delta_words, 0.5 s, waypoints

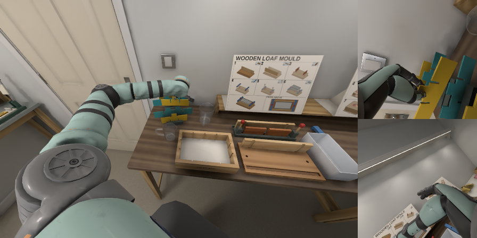R 556 106 21, -45 -1 89, 88 -18 44, 81, tips 13 -10 103, 18 89 104, 3 90 105. L -33 405 601, -34 91 25, -17 20 -97, 0, tips 13 -32 104, 20 -43 106, 2 -42 105. Base. Head 33 42. Camera 592, -2 70 72, 100 3 0

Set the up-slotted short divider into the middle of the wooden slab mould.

R right 0 L right 54 down 1 near 95 tipnear 3 cw 33 tipleft 1 open 1t503480492i497509496m502510494 E500500
